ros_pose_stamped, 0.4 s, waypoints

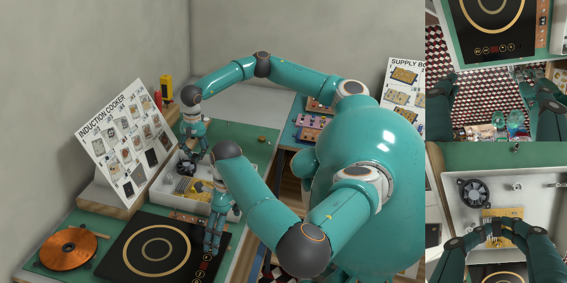R 537 -103 129, -2 1 -100, -100 9 2, 11, tips 0 -13 145, 12 14 146, -12 15 146. L 346 289 198, 0 -1 -100, -26 -96 1, 126, tips 0 75 145, 12 -74 147, -12 -74 147. Base. Camera 205 1040 976, 19 -81 -55, -97 -23 1
right_pose: {position: {x: 0.5366, y: -0.1032, z: 0.1287}, orientation: {x: 0.675, y: -0.738, z: -0.012, w: 0.005}}
right_gripper: {position: 0.0107}
right_thumb: {thumb_x: 0.0000, thumb_y: -0.0134, thumb_z: 0.1447}
right_index: {index_x: 0.0115, index_y: 0.0143, index_z: 0.1462}
right_middle: {middle_x: -0.0115, middle_y: 0.0145, middle_z: 0.1460}
left_pose: {position: {x: 0.3460, y: 0.2891, z: 0.1979}, orientation: {x: 0.991, y: -0.133, z: -0.002, w: 0.004}}
left_gripper: {position: 0.1261}
left_thumb: {thumb_x: 0.0000, thumb_y: 0.0751, thumb_z: 0.1454}
left_index: {index_x: 0.0115, index_y: -0.0741, index_z: 0.1465}
left_middle: {middle_x: -0.0115, middle_y: -0.0741, middle_z: 0.1465}
base: {forward: 0.0000, left: 0.0000, turn_left: 0.000}

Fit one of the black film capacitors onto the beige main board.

right_pose: {position: {x: 0.4991, y: -0.0002, z: 0.1199}, orientation: {x: 0.675, y: -0.738, z: -0.018, w: 0.007}}
right_gripper: {position: 0.0000}
right_thumb: {thumb_x: 0.0000, thumb_y: 0.0006, thumb_z: 0.1383}
right_index: {index_x: 0.0115, index_y: 0.0022, index_z: 0.1414}
right_middle: {middle_x: -0.0115, middle_y: 0.0039, middle_z: 0.1419}
left_pose: {position: {x: 0.3459, y: 0.2891, z: 0.1978}, orientation: {x: 0.991, y: -0.133, z: -0.002, w: 0.004}}
base: {forward: -0.0001, left: -0.0001, turn_left: 0.000}
